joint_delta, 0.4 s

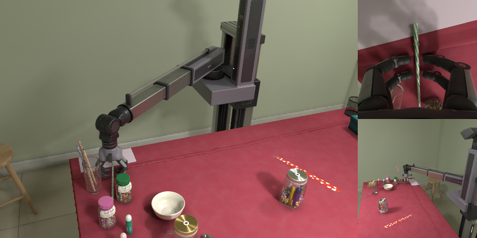R joints -39 199 240 0 -90 -129, 767 576 751, 0 0 -100, -98 20 0, 20, tips 18 -18 130, 18 18 130, -18 18 130, -18 -18 130. Torso joints 667. Camera 901 1667 1648, -31 -81 -50, -94 35 3

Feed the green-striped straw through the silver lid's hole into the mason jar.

R499502502501501501500t500500500i500500500m500500500r500500500
